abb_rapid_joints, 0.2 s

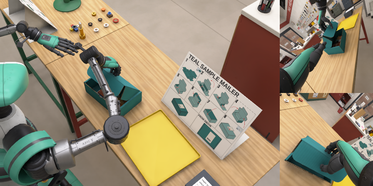R joints 103 25 -73 98 63 -95 65, 547 -6 1002, -9 0 -100, 99 5 -9, 49, tips 15 16 124, 21 80 126, 4 81 125, -12 77 122, -27 78 109. L joints 95 95 -76 120 123 -52 -37, 459 272 977, 15 -21 -97, -57 78 -26, 29, tips 55 -104 74, 26 -143 97, 4 -153 102, -18 -145 98, -40 -123 85. Torso joints 183. Base. Camera 20 -780 2048, 43 44 -79, 72 -69 0
T_ROB_R: MoveAbsJ [102.7,24.7,-73.0,97.7,63.4,-94.7,64.9], vmax, fine, tool0;
T_ROB_R: g_MoveTo 49.3;
T_ROB_R: Set_thumb [14.9,16.0,124.2];
T_ROB_R: Set_index [21.0,79.9,125.6];
T_ROB_R: Set_middle [3.9,80.6,125.4];
T_ROB_R: Set_ring [-12.5,76.9,121.6];
T_ROB_R: Set_little [-27.3,78.2,109.5];
T_ROB_L: MoveAbsJ [95.1,94.7,-76.0,119.5,122.9,-51.6,-37.4], vmax, fine, tool0;
T_ROB_L: g_MoveTo 29.0;
T_ROB_L: Set_thumb [55.1,-104.1,74.4];
T_ROB_L: Set_index [26.4,-143.4,97.1];
T_ROB_L: Set_middle [4.1,-152.9,101.8];
T_ROB_L: Set_ring [-17.6,-144.7,97.5];
T_ROB_L: Set_little [-39.7,-122.7,84.7];
Set_torso [182.5];
Set_base [0.0,0.0,0.0];

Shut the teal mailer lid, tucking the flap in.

T_ROB_R: MoveAbsJ [102.5,27.6,-75.8,104.9,57.8,-92.0,69.8], vmax, fine, tool0;
T_ROB_R: g_MoveTo 31.6;
T_ROB_R: Set_thumb [15.0,21.4,123.5];
T_ROB_R: Set_index [21.0,75.1,125.0];
T_ROB_R: Set_middle [3.9,77.5,125.4];
T_ROB_R: Set_ring [-12.5,73.8,121.6];
T_ROB_R: Set_little [-27.3,75.7,109.4];
T_ROB_L: MoveAbsJ [95.2,94.6,-75.9,119.5,122.9,-51.7,-37.4], vmax, fine, tool0;
T_ROB_L: g_MoveTo 28.7;
T_ROB_L: Set_index [26.5,-143.5,97.0];
T_ROB_L: Set_middle [4.0,-152.9,102.5];
T_ROB_L: Set_ring [-17.8,-144.8,97.5];
T_ROB_L: Set_little [-39.7,-123.5,84.8];
Set_base [0.0,-0.1,0.0];
